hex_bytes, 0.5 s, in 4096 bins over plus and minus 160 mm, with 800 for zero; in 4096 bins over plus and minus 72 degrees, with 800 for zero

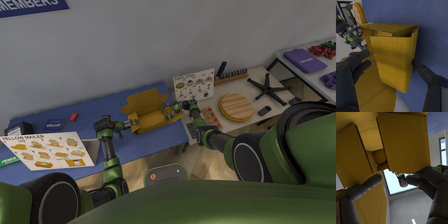R -42 823 454, -87 22 -44, 41 -15 -90, 45, tips 0 -27 131, 12 35 134, -12 33 134. L -255 810 351, 68 61 41, -64 76 -8, 83, tips 0 49 146, 12 -51 147, -12 -50 147. Base. Camera 903, 0 87 49, 100 0 0

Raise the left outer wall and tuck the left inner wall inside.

80080080080080080097F8008008008008008008008008007F67BC88E7FD7FD80372280081D7F880082B7F480081E7F2800800800
